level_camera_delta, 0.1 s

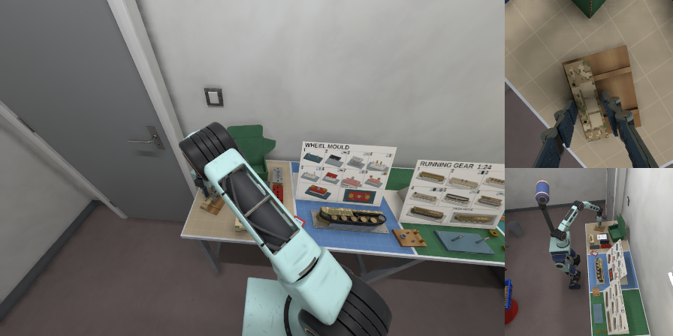R -213 714 497, 0 100 -1, 90 -1 -43, 42. Base. Head 6 46. Camera 747, 0 72 70, 100 0 0

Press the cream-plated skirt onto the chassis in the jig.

R500501500500500500500 B500500500
